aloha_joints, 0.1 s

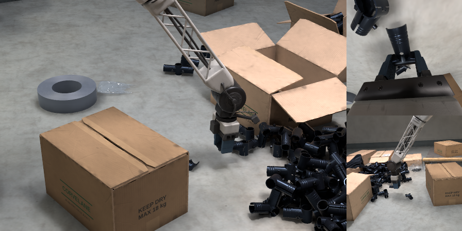R joints -32 87 28 30 0 37 -6, 881 527 77, -4 -3 -100, 62 -79 0, 45. Camera 1211 -1079 1085, -26 84 -48, 95 30 1
[-0.550, 1.521, 0.496, 0.517, -0.008, 0.653, -0.111, 0.48]

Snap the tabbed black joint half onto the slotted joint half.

[-0.555, 1.465, 0.556, 0.546, -0.039, 0.614, -0.499, 0.38]
